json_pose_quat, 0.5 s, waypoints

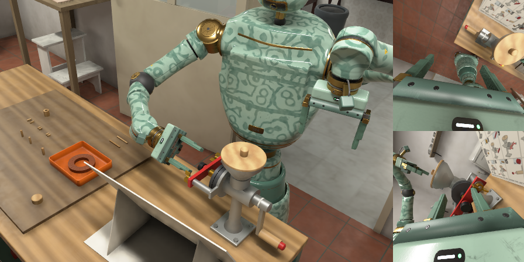R 556 -61 195, 26 97 -1, 64 -18 -75, 58. L 528 266 379, 0 0 -100, 0 -100 0, 110. Base. Camera 1316 300 879, -74 -35 -57, -45 89 4
{"right": {"position": [0.556, -0.061, 0.195], "rotation": [0.621, -0.691, -0.161, -0.333], "gripper": 0.058}, "left": {"position": [0.528, 0.266, 0.379], "rotation": [0.000, 1.000, 0.000, 0.000], "gripper": 0.110}, "base": [0.000, 0.000, 0.000]}

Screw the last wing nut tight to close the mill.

{"right": {"position": [0.585, -0.068, 0.182], "rotation": [0.621, -0.689, -0.162, -0.336]}}
